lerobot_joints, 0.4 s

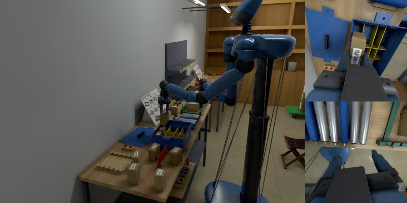R joints 42 -12 130 0 -113 -43, 285 -404 1017, 6 -5 -100, 0 -100 5, 94. L joints -24 40 67 0 -108 -81, 607 -20 1075, 0 0 -100, -96 26 0, 41. Torso joints 824. Base. Camera 480 1696 1700, 12 -95 -30, -99 -12 -2
{"right_j1.pos": 42.3, "right_j2.pos": -11.8, "right_j3.pos": 129.5, "right_j4.pos": -0.1, "right_j5.pos": -113.3, "right_j6.pos": -42.5, "right_grip.pos": 100, "left_j1.pos": -24.0, "left_j2.pos": 40.5, "left_j3.pos": 67.5, "left_j4.pos": 0.0, "left_j5.pos": -108.1, "left_j6.pos": -81.3, "left_grip.pos": 44, "t1.pos": 823.7, "forward.pos": 0.0, "left.pos": 0.0, "turn_left.pos": 0.0}

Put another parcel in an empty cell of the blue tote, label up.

{"right_j1.pos": 41.9, "right_j2.pos": -12.0, "right_j3.pos": 129.8, "right_j4.pos": -0.2, "right_j5.pos": -113.4, "right_j6.pos": -42.1, "right_grip.pos": 100, "left_j1.pos": -23.7, "left_j2.pos": 40.4, "left_j3.pos": 67.7, "left_j4.pos": 0.1, "left_j5.pos": -108.2, "left_j6.pos": -81.5, "left_grip.pos": 41, "t1.pos": 823.7, "forward.pos": -10.7, "left.pos": -49.7, "turn_left.pos": 1.7}
